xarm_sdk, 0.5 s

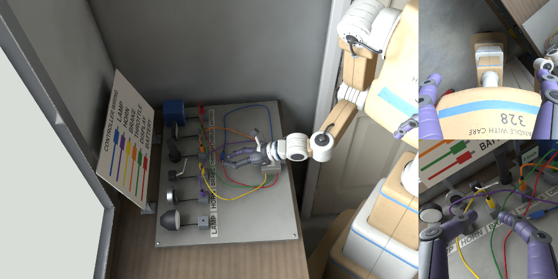R 286 -522 993, 43 -80 -43, -88 -26 -39, 28, tips 0 -23 146, 0 22 146. L 284 -2 1446, 0 0 -100, 0 -100 0, 126, tips 0 75 146, 0 -74 147. Base. Camera 851 -1 2090, -42 -45 -79, -63 77 -10
right.set_servo_cartesian([286.3, -521.7, 992.8, -137.4, -54.5, -110.2])
right.set_gripper_position(186)
right.move_thumb(0.0, -22.6, 146.1)
right.move_index(0.0, 21.6, 146.4)
left.set_servo_cartesian([284.1, -2.3, 1446.0, -179.9, 0.1, 0.0])
left.set_gripper_position(850)
left.move_thumb(0.0, 74.6, 146.0)
left.move_index(0.0, -74.0, 146.6)
base.move(0.0, 0.0, 0.0)

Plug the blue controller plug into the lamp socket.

right.set_servo_cartesian([240.9, -553.9, 1020.5, -144.5, -28.6, -120.6])
right.set_gripper_position(189)
right.move_thumb(0.0, -22.9, 146.0)
right.move_index(0.0, 21.5, 146.4)
left.set_servo_cartesian([283.8, -2.6, 1446.1, -179.9, 0.0, 0.0])
